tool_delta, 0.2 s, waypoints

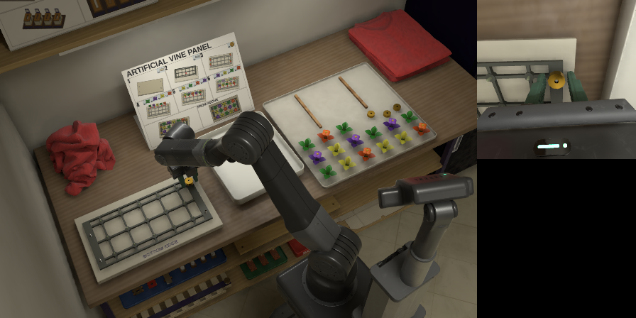R -240 1475 1058, 0 100 0, 86 0 51, 35. Base. Camera 1520, -4 79 61, 100 5 0

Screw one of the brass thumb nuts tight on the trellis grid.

R500500499500500444500 B500500500
